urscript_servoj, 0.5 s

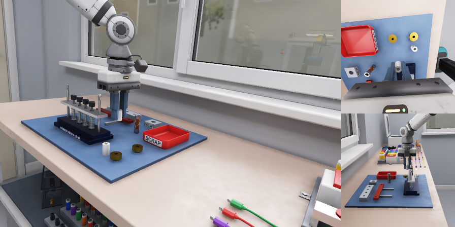R joints 42 29 96 0 54 -131, 473 -373 104, 1 0 -100, -100 2 -1, 17. Torso joints 429. Base. Camera 68 -847 284, 78 57 -26, 61 -79 10
servoj([0.7355, 0.5143, 1.6671, 0.0031, 0.9504, -2.2907])
rq_move(216)
set_torso([0.429])
set_base([0.000, 0.000, 0.0000])

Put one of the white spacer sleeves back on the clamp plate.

servoj([0.6926, 0.3168, 1.7538, 0.0036, 1.0660, -2.2481])
rq_move(228)
set_base([0.000, 0.000, 0.0001])
